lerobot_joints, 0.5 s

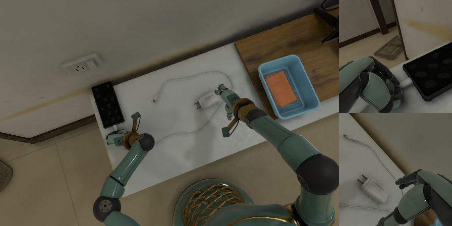R joints 153 -8 4 115 11 0 -2, 440 -135 98, 0 0 -100, 100 0 0, 81, tips 13 -10 103, 18 89 104, 3 90 105. L joints 84 35 77 88 44 93 -21, 502 246 -1, 47 0 -88, 0 -100 0, 0, tips 14 -32 90, 16 -43 92, 6 -37 53. Torso joints 231. Camera 306 102 917, 21 -7 -98, -36 -93 -1
{"right_j1.pos": 153.0, "right_j2.pos": -8.1, "right_j3.pos": 3.8, "right_j4.pos": 115.3, "right_j5.pos": 11.3, "right_j6.pos": -0.3, "right_j7.pos": -2.4, "right_grip.pos": 100, "right_thumb_x.pos": 12.6, "right_thumb_y.pos": -10.3, "right_thumb_z.pos": 103.3, "right_index_x.pos": 17.8, "right_index_y.pos": 89.0, "right_index_z.pos": 104.3, "right_middle_x.pos": 3.4, "right_middle_y.pos": 89.6, "right_middle_z.pos": 105.3, "left_j1.pos": 84.0, "left_j2.pos": 35.3, "left_j3.pos": 77.0, "left_j4.pos": 88.4, "left_j5.pos": 44.0, "left_j6.pos": 93.2, "left_j7.pos": -20.9, "left_grip.pos": 0, "left_thumb_x.pos": 13.5, "left_thumb_y.pos": -32.1, "left_thumb_z.pos": 90.5, "left_index_x.pos": 15.9, "left_index_y.pos": -42.7, "left_index_z.pos": 92.5, "left_middle_x.pos": 5.9, "left_middle_y.pos": -37.4, "left_middle_z.pos": 53.3, "t1.pos": 230.7}

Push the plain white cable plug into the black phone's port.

{"right_j1.pos": 153.1, "right_j2.pos": -8.1, "right_j3.pos": 3.9, "right_j4.pos": 115.4, "right_j5.pos": 11.3, "right_j6.pos": -0.2, "right_j7.pos": -2.4, "right_grip.pos": 100, "right_thumb_x.pos": 12.6, "right_thumb_y.pos": -10.3, "right_thumb_z.pos": 103.3, "right_index_x.pos": 17.8, "right_index_y.pos": 89.0, "right_index_z.pos": 104.3, "right_middle_x.pos": 3.4, "right_middle_y.pos": 89.6, "right_middle_z.pos": 105.3, "left_j1.pos": 84.3, "left_j2.pos": 39.0, "left_j3.pos": 76.2, "left_j4.pos": 97.4, "left_j5.pos": 43.6, "left_j6.pos": 96.6, "left_j7.pos": -16.8, "left_grip.pos": 0, "left_thumb_x.pos": 16.5, "left_thumb_y.pos": -43.0, "left_thumb_z.pos": 84.5, "left_index_x.pos": 18.9, "left_index_y.pos": -30.6, "left_index_z.pos": 83.5, "left_middle_x.pos": 5.4, "left_middle_y.pos": -38.4, "left_middle_z.pos": 51.8, "t1.pos": 230.7}
